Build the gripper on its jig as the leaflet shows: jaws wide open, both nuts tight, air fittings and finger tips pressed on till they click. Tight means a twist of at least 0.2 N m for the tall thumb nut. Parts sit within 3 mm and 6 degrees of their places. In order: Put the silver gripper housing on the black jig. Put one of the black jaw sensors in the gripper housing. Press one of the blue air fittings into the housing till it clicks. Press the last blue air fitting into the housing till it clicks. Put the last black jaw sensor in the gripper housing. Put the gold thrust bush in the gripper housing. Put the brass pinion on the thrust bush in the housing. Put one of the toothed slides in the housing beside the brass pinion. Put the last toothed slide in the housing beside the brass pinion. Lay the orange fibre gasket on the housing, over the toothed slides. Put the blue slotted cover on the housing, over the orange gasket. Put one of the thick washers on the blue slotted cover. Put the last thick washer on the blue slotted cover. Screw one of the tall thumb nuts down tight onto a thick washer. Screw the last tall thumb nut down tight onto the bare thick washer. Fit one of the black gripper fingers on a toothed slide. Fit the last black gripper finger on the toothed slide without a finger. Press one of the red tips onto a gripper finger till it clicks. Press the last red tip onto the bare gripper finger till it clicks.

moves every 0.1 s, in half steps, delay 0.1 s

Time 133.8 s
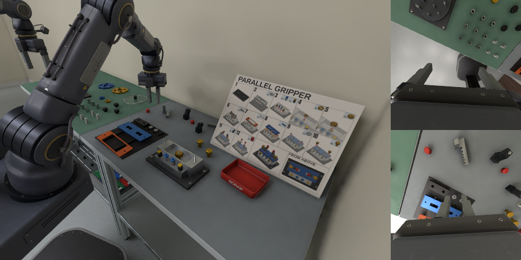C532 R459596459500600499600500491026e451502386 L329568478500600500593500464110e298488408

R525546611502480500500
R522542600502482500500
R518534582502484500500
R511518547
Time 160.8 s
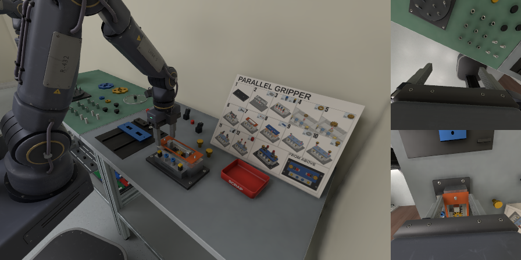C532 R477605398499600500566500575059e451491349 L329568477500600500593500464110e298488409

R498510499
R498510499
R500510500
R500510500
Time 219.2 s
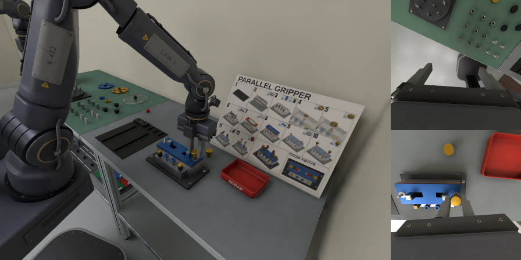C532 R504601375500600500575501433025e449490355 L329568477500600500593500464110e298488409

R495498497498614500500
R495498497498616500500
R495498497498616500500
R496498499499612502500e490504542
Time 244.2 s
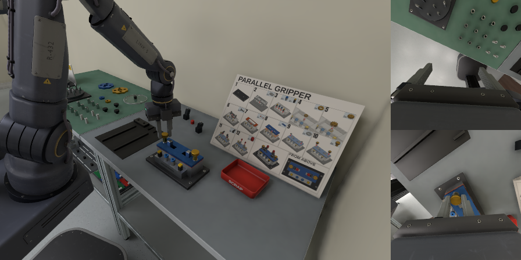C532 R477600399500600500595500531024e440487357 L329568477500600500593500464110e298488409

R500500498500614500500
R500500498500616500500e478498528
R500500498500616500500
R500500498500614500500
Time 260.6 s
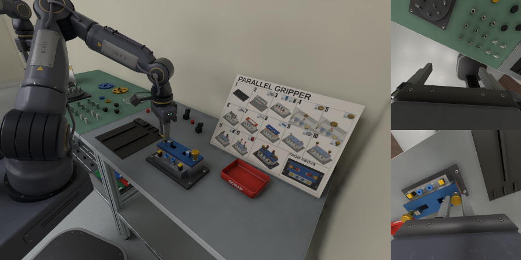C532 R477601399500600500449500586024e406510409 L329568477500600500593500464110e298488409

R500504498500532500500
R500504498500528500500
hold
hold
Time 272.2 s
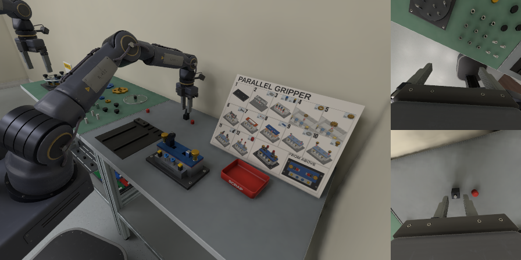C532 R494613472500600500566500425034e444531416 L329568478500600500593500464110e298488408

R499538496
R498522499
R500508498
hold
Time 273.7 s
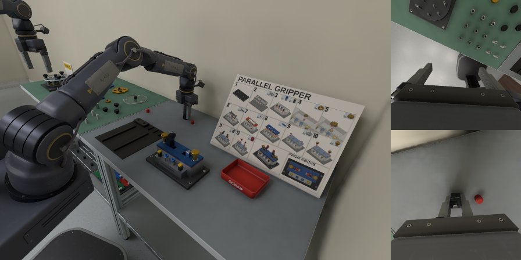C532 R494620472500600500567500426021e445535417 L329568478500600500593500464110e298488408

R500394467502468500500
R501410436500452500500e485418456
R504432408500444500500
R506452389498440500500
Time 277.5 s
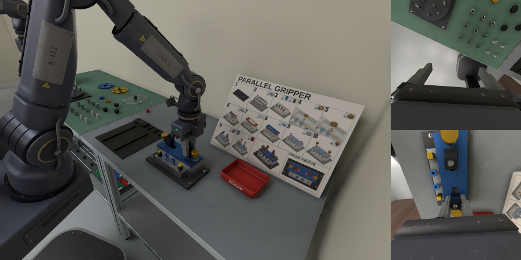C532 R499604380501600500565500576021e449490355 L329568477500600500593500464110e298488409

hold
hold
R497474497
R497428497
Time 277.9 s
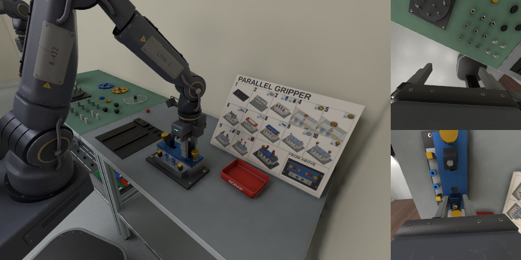C532 R499604380501600499565500576029e449490355 L329568477500600500593500464110e298488409

R499402513
R501410539500502500500
R502448576
R505494612500502500500
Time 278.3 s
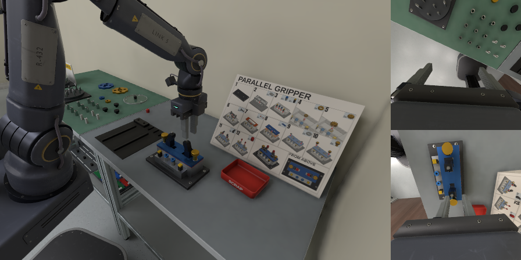C532 R499586385501600500565499576028e443487347 L329568477500600500593500464110e298488409

R503528631500504500503e524524614
R503546629e523534620
R503550621502504500500e521544610
R503550614502504501500
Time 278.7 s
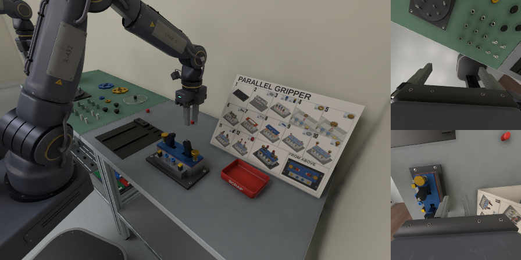C532 R500593411501600499567500574031e448492367 L329568478500600500593500464110e298488409

R504550618
R504550616502502500500
R504552618502504500500
R504552618502504500500
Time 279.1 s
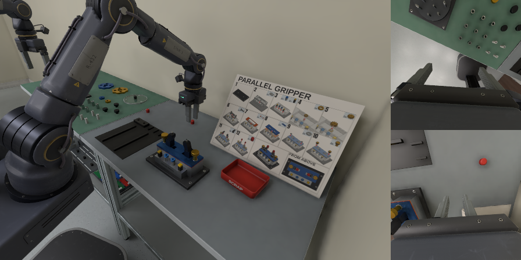C532 R501603436500600499569501573031e452504387 L329568477500600500593500464110e298488408

R504548610502504500500
R503542596
R502528565
R501512529
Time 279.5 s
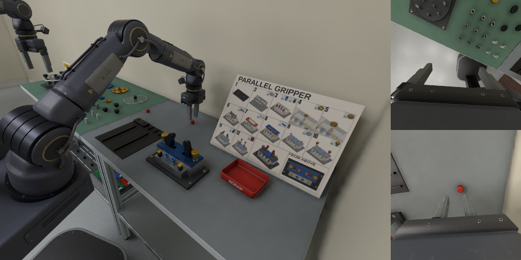C532 R502613458500600500570501571031e455521403 L329568478500600500593500464110e298488408

hold
hold
hold
R499518502
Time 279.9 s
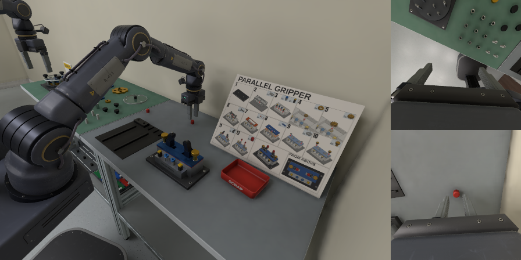C532 R502614460500600500570500571031e455524405 L329568477500600500593500464110e298488408

R499538502
R498540500
R500524500
R500510498
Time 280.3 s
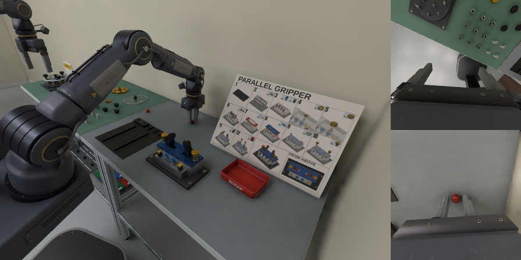C532 R502621461500600500570500571031e456527407 L329568478500600500593500464110e298488408

hold
hold
R500498498500502500469
Re494504508
R500498498500500500500
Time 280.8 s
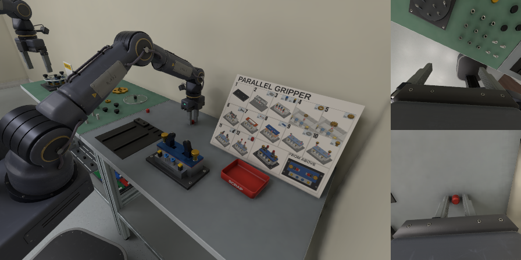C532 R502622461500600500571500571031e456528407 L329568477500600500593500464110e298488408

R498498500
hold
hold
hold
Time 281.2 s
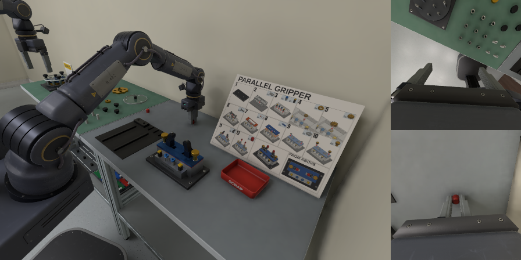C532 R502622461500600500571500571017e456528408 L329568477500600500593500464110e298488408

hold
R496458484
R491420465500498500500
R483408438
R477424413500496500500
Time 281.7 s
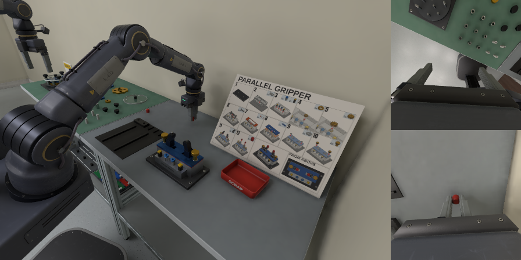C532 R501614458500600500570500571017e454522404 L329568478500600500593500464110e298488408

R473442398
R473450389498496500500
R471458390
R472460385498496500500e474438412
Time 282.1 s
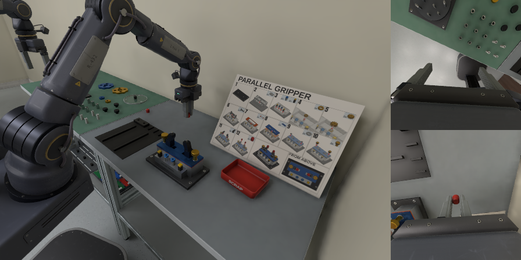C532 R496600438500600501568499573017e449503388 L329568477500600500593500464110e298488408

R472462385e473446408
R470462386500496500500e475452399
R470462384
R472462387498498500500
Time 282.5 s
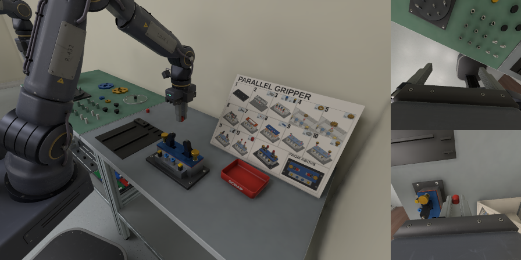C532 R490592415500600501567499575017e444490367 L329568477500600500593500464110e298488409

R476468403498498500500
R481474420498498500500
R489484455
hold
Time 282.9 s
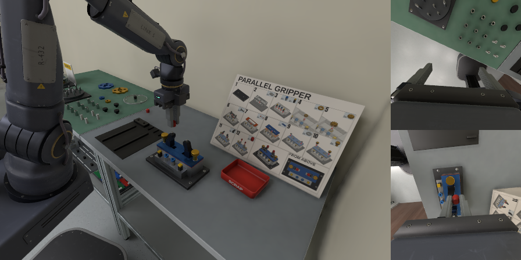C532 R485586394500600501565499576017e440486344 L329568477500600500593500464110e298488409

hold
hold
R499510496
R499520496
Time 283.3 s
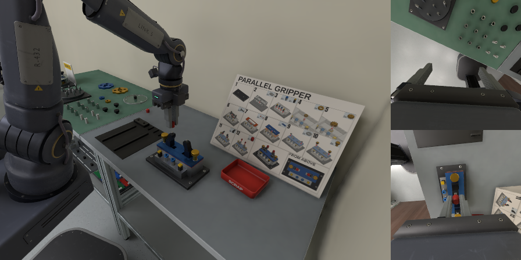C532 R484585393500600500565500576017e440486342 L329568478500600500593500464110e298488409

R500522498
R498518499
R498512499
R500508498
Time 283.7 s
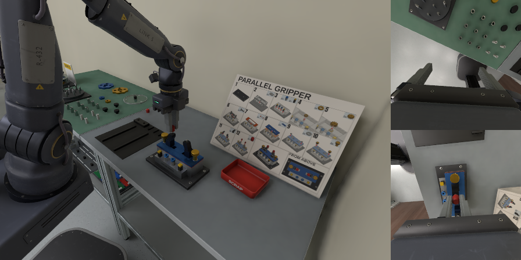C532 R484589392500600500565500576017e441486345 L329568478500600500593500464110e298488409

R500508498
R500510498
R500510498
R500512498
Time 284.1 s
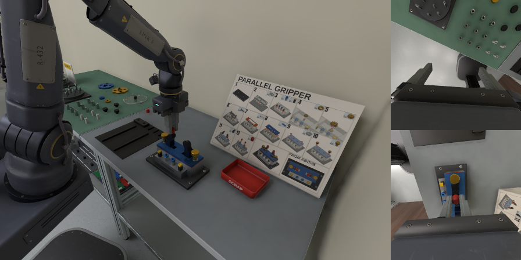C532 R484591392500600500565500576017e441486346 L329568477500600500593500464110e298488409

R498516499
R498518499
hold
hold
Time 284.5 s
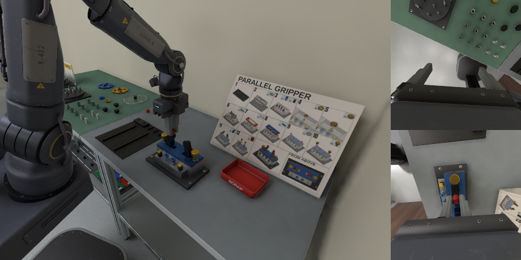C532 R485592392500600500565500576017e441486347 L329568477500600500593500464110e298488409

R496504499
R496500501
R496498501
hold
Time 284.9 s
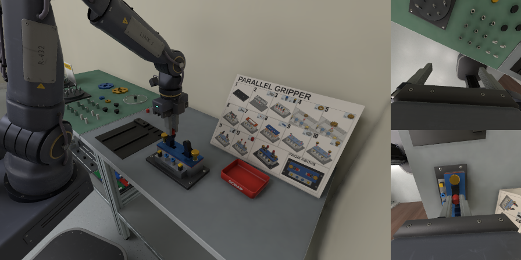C532 R484592392500600500565500576017e441486347 L329568477500600500593500464110e298488409

hold
hold
R498500499500498500513
hold
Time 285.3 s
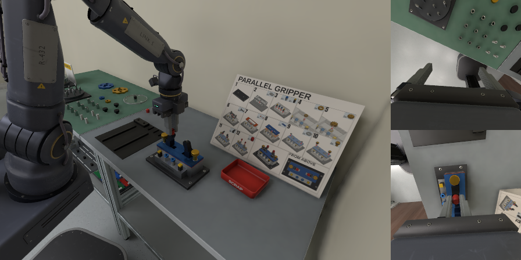C532 R484592393500600500565500576017e441486347 L329568477500600500593500464110e298488409

hold
hold
hold
hold
R500476498
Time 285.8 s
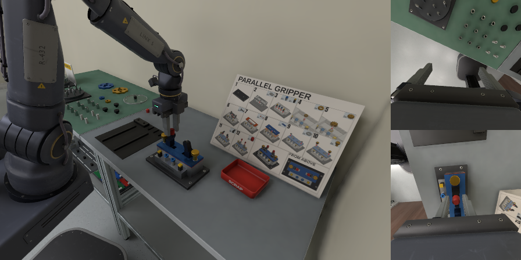C532 R484592393500600500565500576030e441486347 L329568477500600500593500464110e298488409

R498436500500502500500
R488426526
R469448565
R456486597500502502500
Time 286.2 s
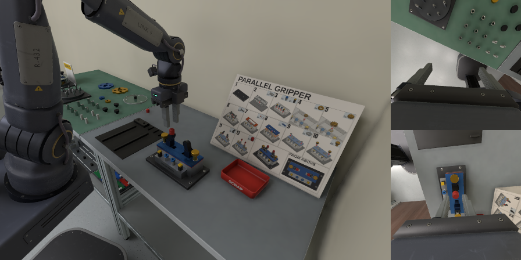C532 R483582395500600500565499576030e440486341 L329568477500600500593500464110e298488409

R452514606
R455532602500502500500
R454540600500502500500
R454542598502502500500
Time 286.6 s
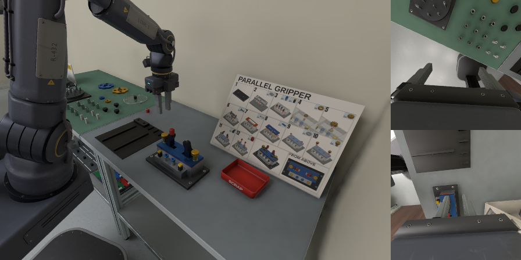C532 R474584416500600500566500575030e440487357 L329568478500600500593500464110e298488409

R454542600502502500500e483524599
R454542600502504500500e479530600
R455542602
R458540597
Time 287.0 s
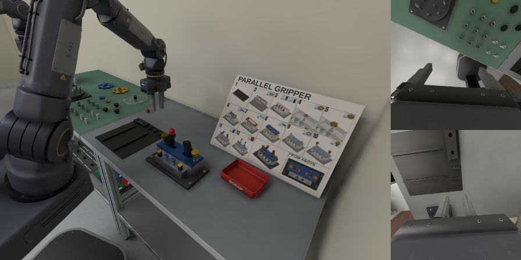C532 R464593438500600500568500574030e436491378 L329568477500600500593500464110e298488409

R456542599500502500500
R454542600
R454542600502502500500
R458540597
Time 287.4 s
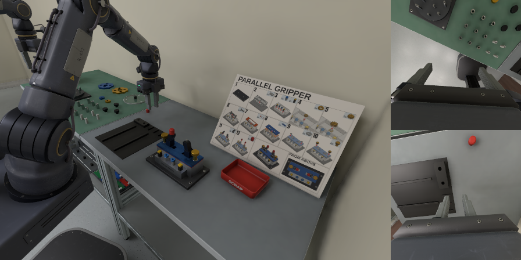C532 R455602459500600499569501573030e432502397 L329568478500600500593500464110e298488408

R458540597502502501500
R460538590
R466534580502502500500
R476522553502502500500
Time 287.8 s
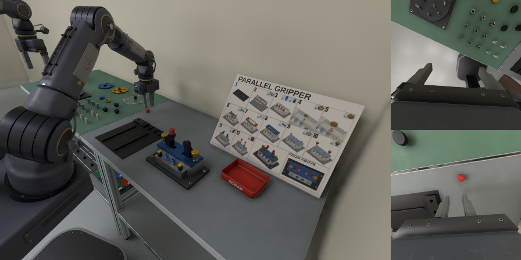C532 R446611480499600500570501572030e428516412 L329568478500600500593500464110e298488408

R489508521
hold
hold
hold
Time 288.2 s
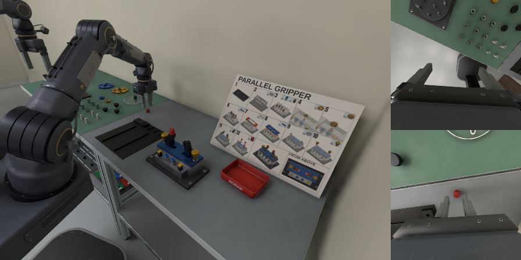C532 R443614487500600500570500571030e427523417 L329568478500600500593500464110e298488408

hold
hold
R502498500
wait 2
R501498498
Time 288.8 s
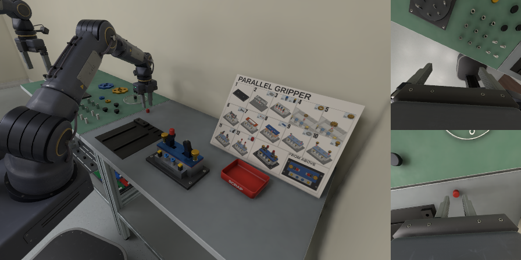C532 R443614487500600500570500571030e427523417 L329568478500600500593500464110e298488408

hold
R501502498
R500520498
R498536500
R498538500
R500526500
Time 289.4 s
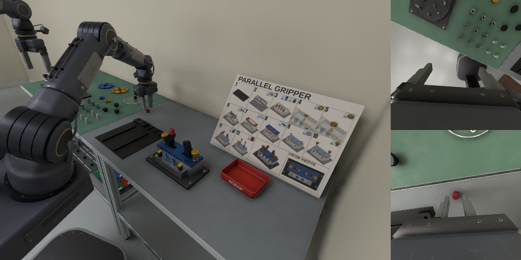C532 R443618487500600500570500571030e427525418 L329568478500600500593500464110e298488408

R501512498
hold
hold
R500498498500500500470
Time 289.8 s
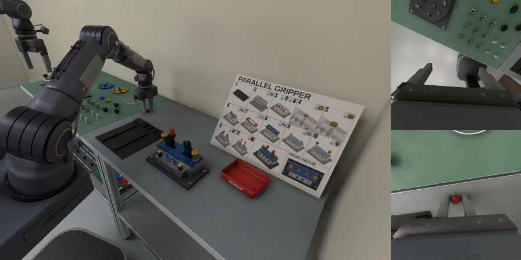C532 R443621488500600500570500571030e427527419 L329568478500600500593500464110e298488408

hold
hold
hold
hold
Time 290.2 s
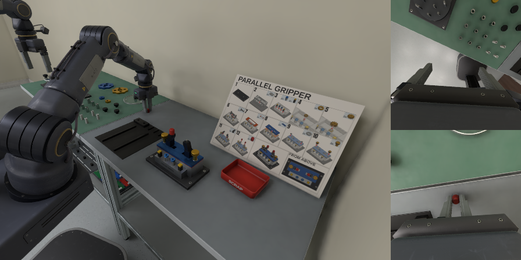C532 R443621488500600500570500571017e427527419 L329568478500600500593500464110e298488408

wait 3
R513458485e497476486
R527420469
R551412446500498500500
R568436426
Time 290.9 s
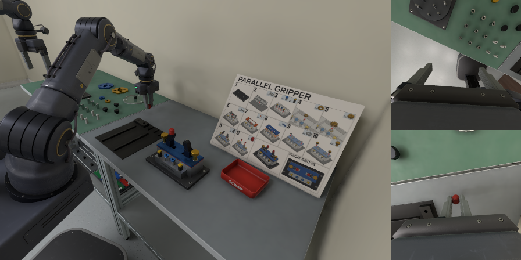C532 R447611484500600501570500571017e427521416 L329568478500600500593500464110e298488408

R580456415500498500500
R583466410500498500500
R584472405
R581474400
